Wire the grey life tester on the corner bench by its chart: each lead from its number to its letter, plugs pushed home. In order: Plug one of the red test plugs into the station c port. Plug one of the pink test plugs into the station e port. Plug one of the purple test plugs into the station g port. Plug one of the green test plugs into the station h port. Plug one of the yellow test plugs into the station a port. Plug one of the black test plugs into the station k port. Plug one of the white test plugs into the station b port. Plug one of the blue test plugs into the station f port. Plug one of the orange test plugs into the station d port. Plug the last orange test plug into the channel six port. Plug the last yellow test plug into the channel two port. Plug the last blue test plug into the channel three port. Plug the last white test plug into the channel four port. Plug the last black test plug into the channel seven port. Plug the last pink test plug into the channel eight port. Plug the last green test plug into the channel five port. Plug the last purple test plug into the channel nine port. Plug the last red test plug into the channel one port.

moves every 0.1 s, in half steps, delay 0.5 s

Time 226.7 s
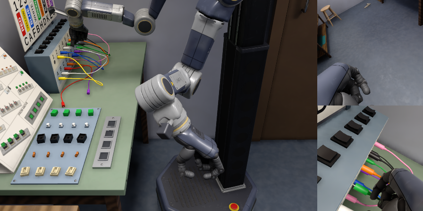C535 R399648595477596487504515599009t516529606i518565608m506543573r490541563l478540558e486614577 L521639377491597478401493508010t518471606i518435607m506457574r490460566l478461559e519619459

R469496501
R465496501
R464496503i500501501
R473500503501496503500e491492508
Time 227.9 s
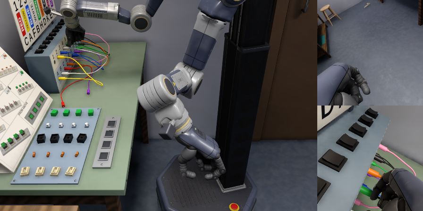C535 R396647595478597488507514599009t517529606i518564607m506544574r490540566l478539559e482611578 L522639377491597478401492508010t518471606i518435607m506457574r490460566l478461559e519619459

R549462498500488500500i500499499
R559468490502478501500i500499499
R565480475503468499500
R567500451503462499500
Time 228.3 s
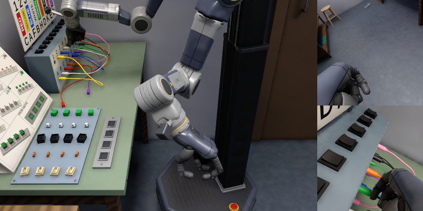C535 R397646595478597488507514599010t517529606i517566609m506544574r490540566l478539559e484613578 L520639377492597478401493508010t518471606i518435607m506457574r490460566l478461559e519619459

R567516427502456501500
R570526413503452502500
R570530409503450502500
R563536409503450502500
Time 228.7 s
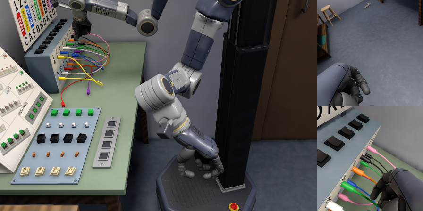C535 R409639593479597486493513599010t517529606i517565608m506544574r490540566l478539559e495619577 L521639377491597478401493508010t518471606i518435607m506457574r490460566l478461559e520619459

R551540410502452501500
R534544416501454503500
R519546419501456503500
R508550422501458503500
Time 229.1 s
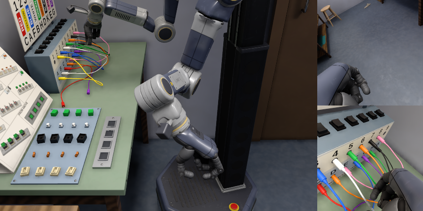C535 R423643577484597482461510591010t517529606i517565608m506544574r490540566l478539559e516624573 L521639377491597478401493508010t518471606i518435607m506457574r490460566l478461559e519619459

R500554424501460503500
R497552429501462503500
R495548435501466503500
R495536451499474502500
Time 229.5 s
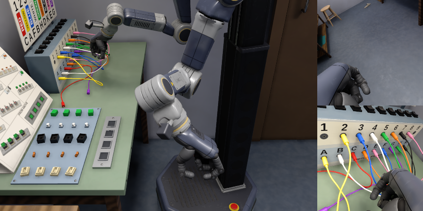C535 R433652557489597479431508572010t517529606i517565608m506544574r490540566l478539559e530625571 L521639377491597478401493508010t518471606i518435607m506457574r490460566l478461559e519619459

R498524467499482502500
R500510484499490502500
hold
hold
